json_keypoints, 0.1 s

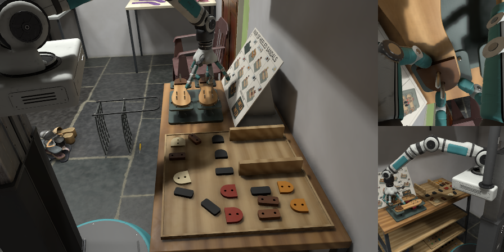R 629 376 882, -1 -1 -100, -11 99 -1, 54, tips 0 -35 136, 99 -32 141, 21 28 136, -21 28 136, -97 -32 141. Base. Camera 297 -762 1442, 17 81 -56, 97 -24 -4
{"arm": {"points": [629.9, 377.2, 1002.0, 633.5, 339.4, 882.2, 625.0, 413.1, 881.7], "thumb": [0.0, -34.7, 136.5], "index": [99.1, -32.4, 140.5], "middle": [21.2, 28.0, 136.3], "ring": [-21.2, 28.5, 136.1], "little": [-97.4, -31.6, 141.4]}, "base": [0.0, 0.0, 0.000]}

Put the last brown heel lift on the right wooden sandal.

{"arm": {"points": [629.0, 376.6, 1000.1, 633.5, 335.5, 880.3, 624.2, 416.6, 879.9], "thumb": [0.0, -39.7, 142.5], "index": [98.4, -32.5, 141.3], "middle": [24.2, 32.0, 142.3], "ring": [-24.2, 32.5, 142.1], "little": [-97.1, -31.4, 141.6]}, "base": [0.1, 0.0, 0.000]}
